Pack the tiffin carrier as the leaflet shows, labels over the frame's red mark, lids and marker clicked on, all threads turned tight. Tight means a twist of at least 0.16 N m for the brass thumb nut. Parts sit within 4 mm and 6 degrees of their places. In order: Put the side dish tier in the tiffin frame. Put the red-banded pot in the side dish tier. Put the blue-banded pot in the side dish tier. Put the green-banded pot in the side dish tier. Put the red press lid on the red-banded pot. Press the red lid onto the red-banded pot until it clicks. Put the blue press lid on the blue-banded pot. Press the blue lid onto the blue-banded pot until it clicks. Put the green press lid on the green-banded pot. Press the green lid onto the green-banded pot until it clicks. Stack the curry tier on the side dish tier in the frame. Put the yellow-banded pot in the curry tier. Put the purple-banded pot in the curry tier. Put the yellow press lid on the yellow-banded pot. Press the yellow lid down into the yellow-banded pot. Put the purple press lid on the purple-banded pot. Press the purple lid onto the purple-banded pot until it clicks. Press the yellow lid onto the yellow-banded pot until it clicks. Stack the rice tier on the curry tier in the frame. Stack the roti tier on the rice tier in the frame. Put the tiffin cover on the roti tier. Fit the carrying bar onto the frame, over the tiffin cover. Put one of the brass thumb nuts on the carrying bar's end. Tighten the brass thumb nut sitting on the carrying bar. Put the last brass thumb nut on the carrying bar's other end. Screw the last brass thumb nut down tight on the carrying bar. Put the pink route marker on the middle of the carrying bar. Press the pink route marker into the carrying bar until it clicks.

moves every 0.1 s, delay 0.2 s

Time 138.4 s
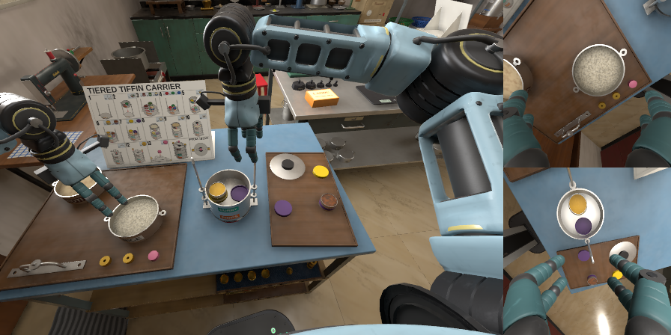C548 R502574336511599505522493597061t518461631i519539631m481539631r481462631e569527313 L404600321500600500583500445112t519582621i519416620m481416620r481584620e379546248 E485548

R548527496499522499500e538513486
R551541497499525499500
R556551496499529499500
R559556495499530499500
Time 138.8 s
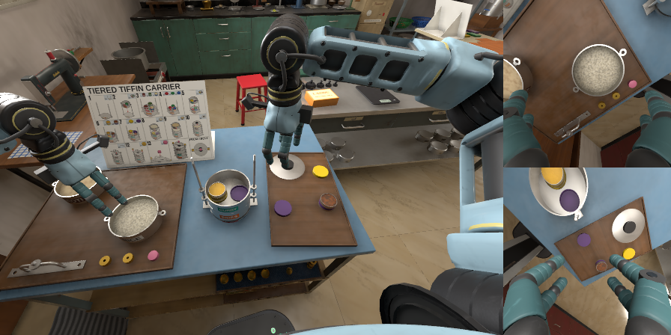C548 R521578335512599502548493588061t518461631i519539631m481539631r481462631e586531308 L403599321500600500583500445112t519582621i519416620m481416620r481584620e379546248 E485548

R560557494500531500500
R559557494500531500500
R557555495500530499500
R553551495500528499500
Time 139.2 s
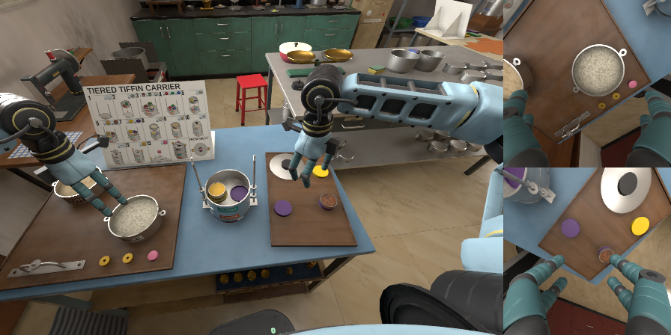C548 R541597333512599497575493565061t518461631i519539631m481539631r481462631e602540299 L403599321500600500583500445112t519582621i519416620m481416620r481584620e378546248 E485548

R544541496500523499500
R532530496501516499500
R518517498501509499500
hold
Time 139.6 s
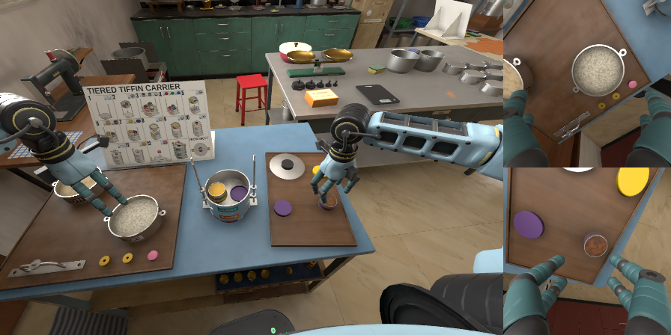C548 R559615332510599492593494536061t518461631i519539631m481539631r481462631e612548288 L403599321500600500583500445112t519582621i519416620m481416620r481584620e378546248 E485548

R502501499500501500500
hold
hold
hold
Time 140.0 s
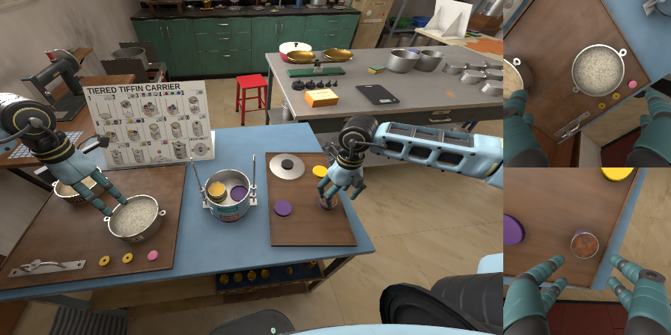C548 R564620332510599492596493528061t518461631i519539631m481539631r481462631e614550285 L403599321500600500583500445112t519582621i519416620m481416620r481584620e378546248 E485548

hold
hold
R498499499
hold
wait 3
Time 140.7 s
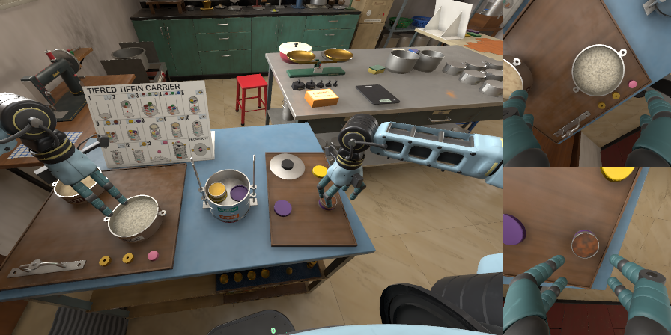C548 R564620332510599492596493528061t518461631i519539631m481539631r481462631e614550286 L403599321500600500583500445112t519582621i519416620m481416620r481584620e378546248 E485548

R500510500
R500520500
R500526500
R500526499
R500523499
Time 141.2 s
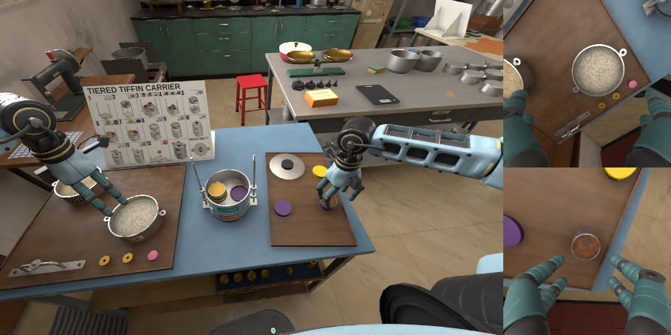C548 R563623332510599492596493528061t518461631i519539631m481539631r481462631e614550286 L403599321500600500583500445112t519582621i519416620m481416620r481584620e378546249 E485548

R500520499e496501507
R500512499
hold
hold
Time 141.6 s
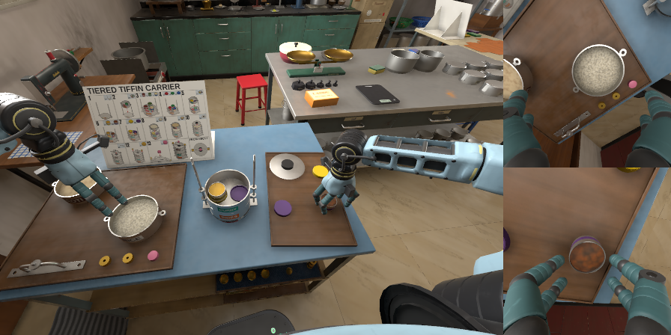C548 R563632332510599492596493528061t518461631i519539631m481539631r481462631e612552288 L403599321500600500583500445112t519582621i519416620m481416620r481584620e378546248 E485548

hold
Rt500506500i500494500m500494500r500506500
Rt500512500i500488500m500488500r500512500
Rt500512500i500488500m500488500r500512500
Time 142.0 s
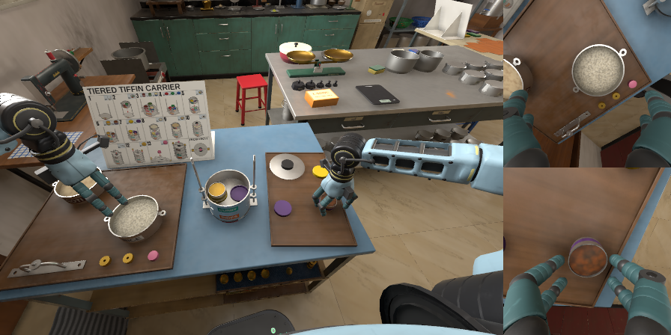C548 R563633332510599492596493528061t518462631i519539631m481538631r481462631e612552289 L403600321500600500583500445112t519582621i519416620m481416620r481584620e378546248 E485548

Rr500507500
Rt500502499i500494498m500498499
Rt500506498i500488497m500494498r500506498
Rt500509497i500484496m500491497r500510497
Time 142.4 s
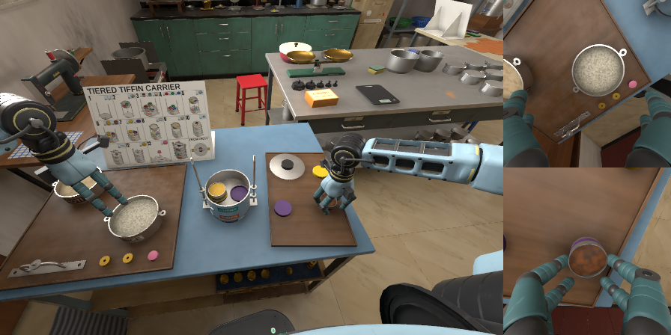C548 R563633332510599492596493528048t518469632i519533632m481527631r481473631e612552289 L403600321500600500583500445112t519582621i519416620m481416620r481584620e378546248 E485548

Rt500509498
Rt500512498i500482496m500492498r500508498
hold
Rm500497500
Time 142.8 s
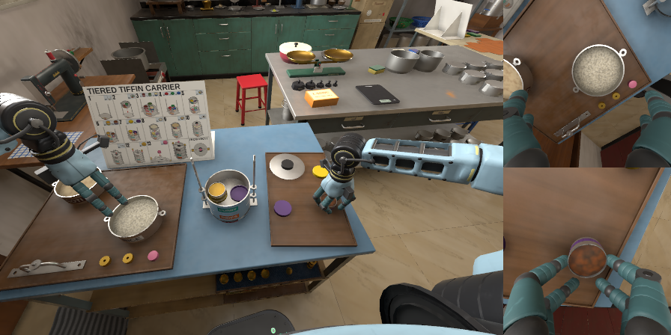C548 R563633332510599492596493528047t518469630i519532631m481520628r481480629e612552289 L403600321500600500583500445112t519582621i519416620m481416620r481584620e378546248 E485548

hold
R500498499
R500493499
R499485499500501500500
R495470499500508500500
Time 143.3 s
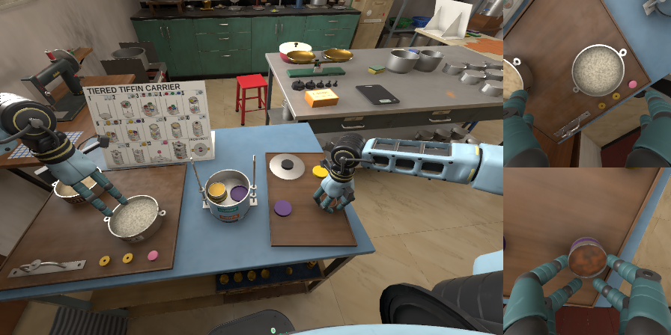C548 R563633332510599492596493528046t518470631i519532631m481515628r481485628e612552289 L403600321500600500583500445112t519582621i519416620m481416620r481584620e378546248 E485548

R489457500500515500500
R475448502500523500500
R462445503500528500500
R452444503500531500500e476480528
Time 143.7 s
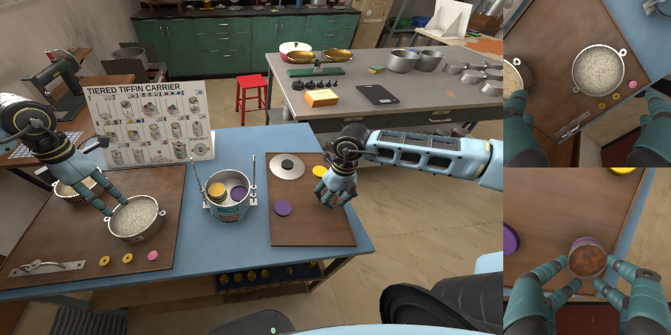C548 R562624332509599491598493521046t518470631i519532631m481515628r481485628e613550287 L403600321500600500583500445112t519582621i519416620m481416620r481584620e378546248 E485548

R448444504500532500500e473476529
R448443504499533500500
R448443503499533500500
R448443503499533500500
